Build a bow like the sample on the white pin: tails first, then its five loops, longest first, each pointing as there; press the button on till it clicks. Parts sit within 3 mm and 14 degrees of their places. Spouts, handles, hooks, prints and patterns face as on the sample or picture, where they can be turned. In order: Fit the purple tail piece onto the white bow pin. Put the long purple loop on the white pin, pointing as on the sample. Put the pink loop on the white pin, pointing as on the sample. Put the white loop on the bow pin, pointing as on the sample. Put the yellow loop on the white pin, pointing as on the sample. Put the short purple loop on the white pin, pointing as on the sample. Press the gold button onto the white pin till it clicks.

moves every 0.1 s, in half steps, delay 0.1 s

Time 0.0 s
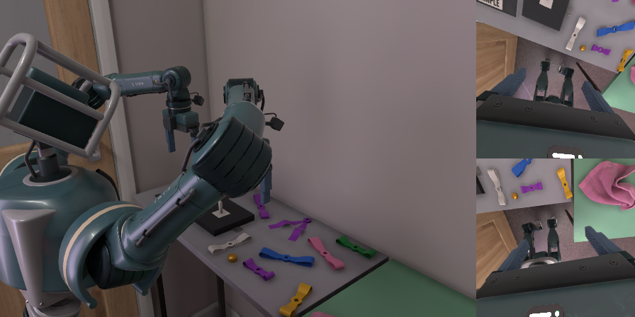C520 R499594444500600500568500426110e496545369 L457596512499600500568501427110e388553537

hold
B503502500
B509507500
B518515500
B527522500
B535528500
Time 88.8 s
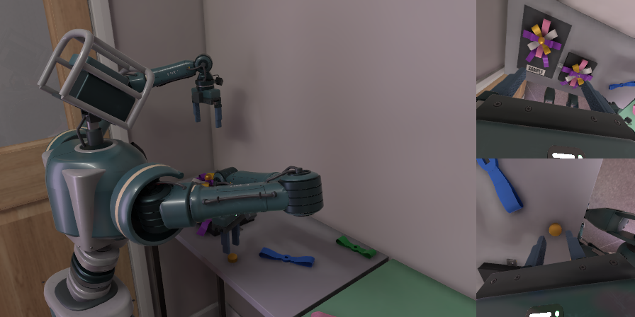C520 R489664496500600500446500416039e529591435 L469597596499600500568501427110e396561589

hold
hold
hold
R500506500
R500514500
R501524498
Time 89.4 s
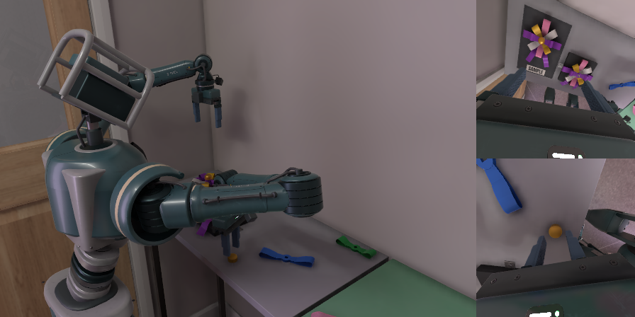C520 R489665496500600500447500415039e529592436 L469597596499600500568501427110e396561589

R504532498e501510506
R501528498
R500518500503500500500
R500510500
hold
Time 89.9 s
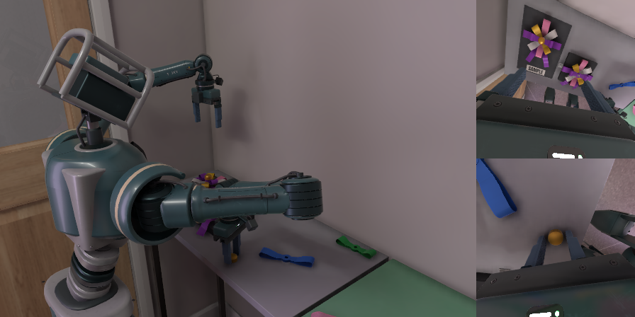C520 R489671496500600501446501416039e529594437 L469597596499600500568501427110e396560589

hold
R500500500500500500461
hold
hold
hold
hold
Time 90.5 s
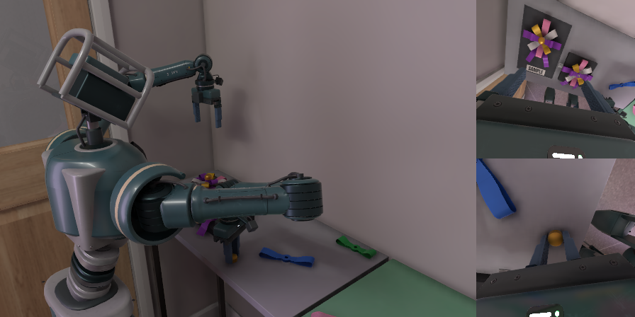C520 R489672496500600501446501416028e529595436 L469597596499600500568501427110e396560589

hold
R499488502
R496474502
R496454502
R499440502
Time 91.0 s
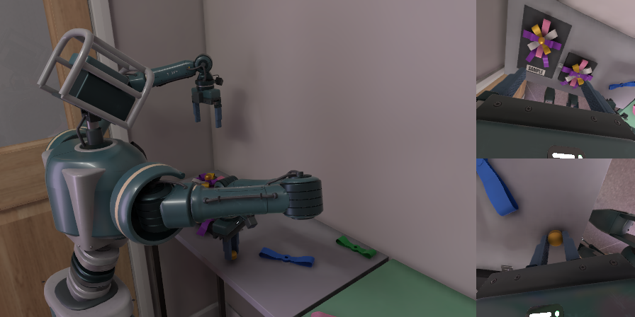C520 R489668496500600501446501416027e529593436 L469597596499600500568501427110e396560589

R499424504
R498416512500502500500
R494428536e495456529
R488450565e494460567
R484474590
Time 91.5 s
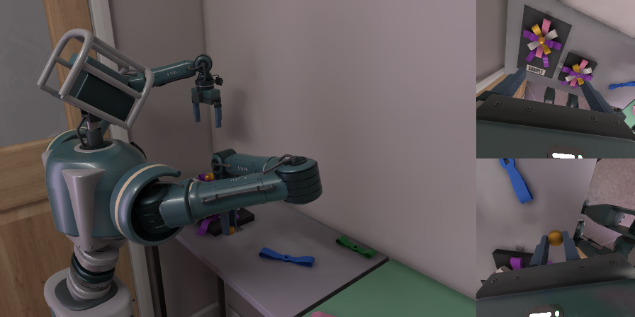C520 R488649501500600502446501416027e528584437 L469597596499600501568501427110e396561589

R482490601
R481498603
R483500604502502501500
R481500606
R481500606e464500592
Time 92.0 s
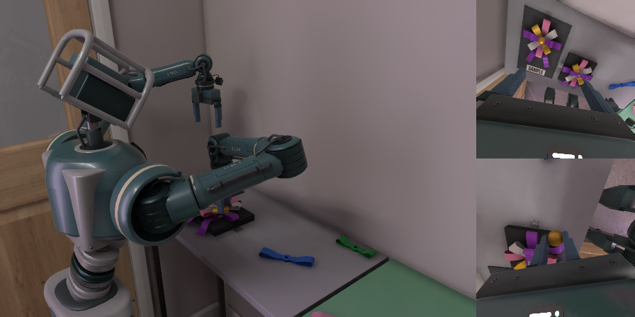C520 R483646528499600501445500416027e524581463 L469597596499600500568501427110e396561589

R483498604
R484500603501502498500
R486508591
R488514575
R495522547
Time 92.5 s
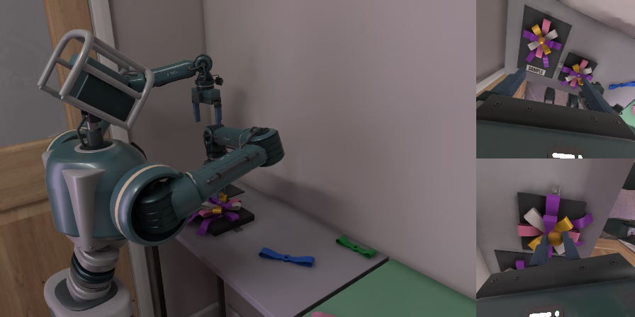C520 R478647554499600501444500417027e514583486 L469597597499600500568501427110e396561589

R499526520
R502520504
R502508501
hold
hold
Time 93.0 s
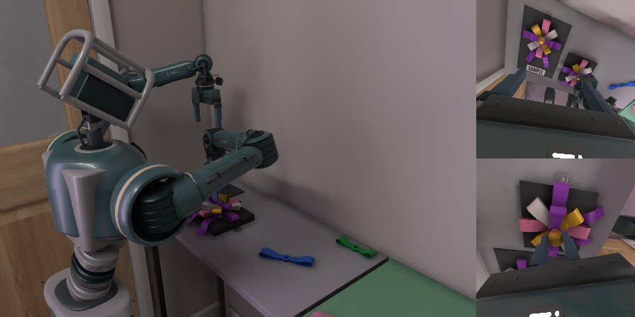C520 R478651558500600501444501417027e510586491 L469597596499600500568501427110e396561589

hold
R503502500500502500500
R504506498
R504510498500502500500
R501510498
R500510500
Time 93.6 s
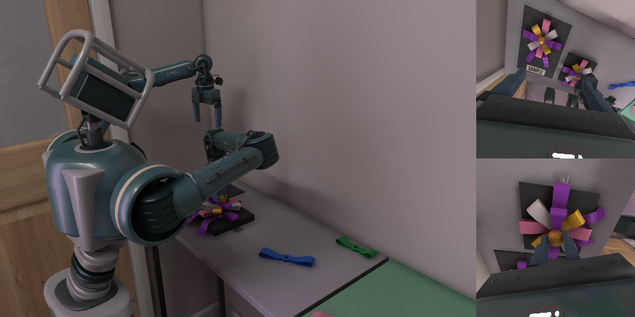C520 R479652558500600501443501418027e511586491 L469597596499600500568501427110e396561589

R500510500
R500510500
R498510499
R498512499
R500516500
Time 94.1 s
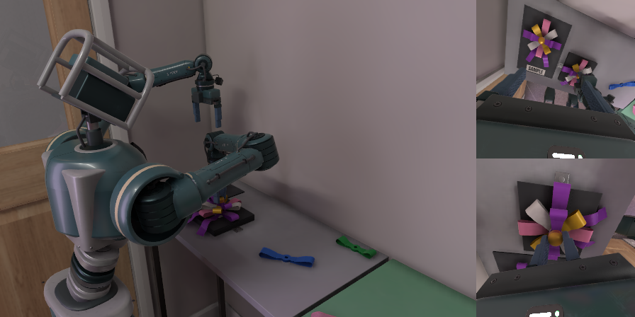C520 R479654558500600502443501418027e511587491 L469597596499600500568501427110e396561589

R500520500
R498524499
R498528499
R498534499
R498538499
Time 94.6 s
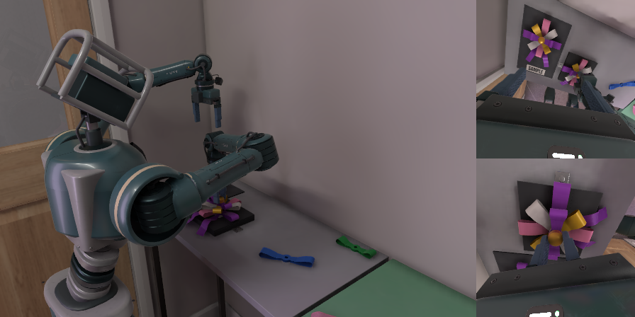C520 R479654558500600502443502418027e511587491 L468597596499600501568501427110e396561589

R500540497
R500542497
R498540499
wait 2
R498526499
R498514499
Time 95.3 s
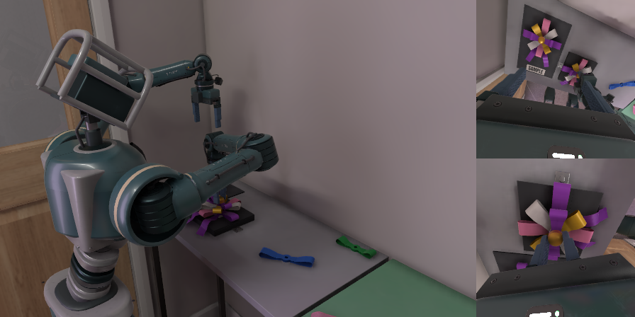C520 R479654558500600502443502418027e511588491 L468597596499600501568501427110e396561589

R500506500
R500502500500500500510
R500500500
hold
hold
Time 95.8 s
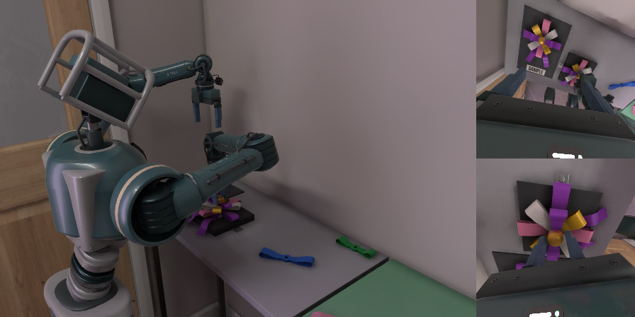C520 R478654558500600501443501418037e511588491 L469597596499600500568501427110e396561589

R500498500
R500488500
R501474498500500500540
R503452497500500500540
R506434489500500500540
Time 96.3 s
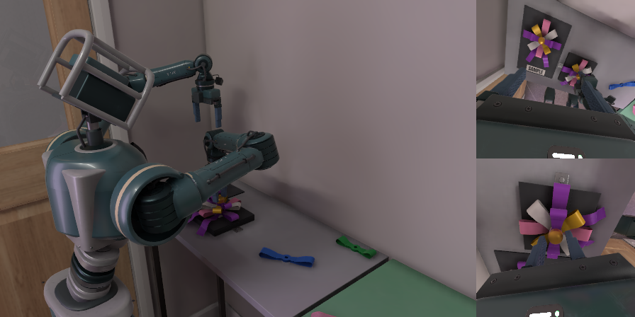C520 R479652558500600502443501418038e511586491 L469597596499600500568501427110e396561589

R516430467500500500540
R528434446499500502540e528458443
R538442431499500502540
R542446426
R538452431
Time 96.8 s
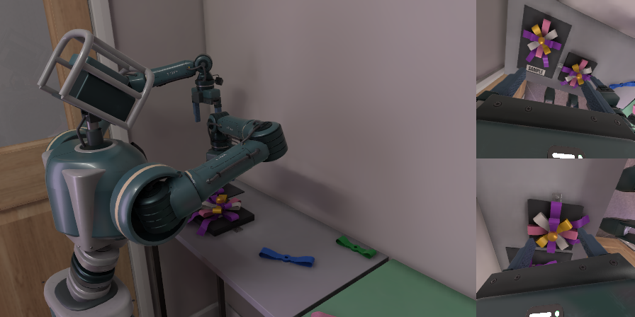C520 R484634547500600502443501418088e516577479 L469597596499600500568501427110e396561589

R534456435
R525468453
R515480471
R507492488
hold
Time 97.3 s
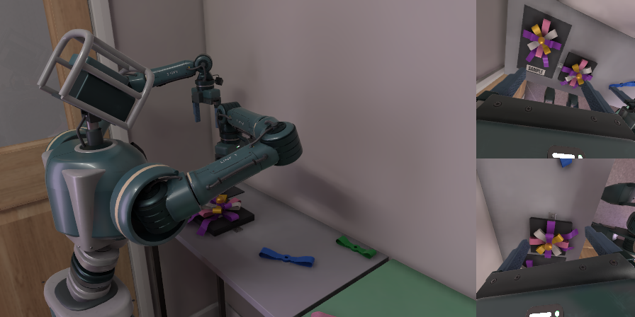C520 R491624533499600502443501418110e522573464 L469597596499600500568501427110e396561589

R500500500
hold
hold
hold
hold
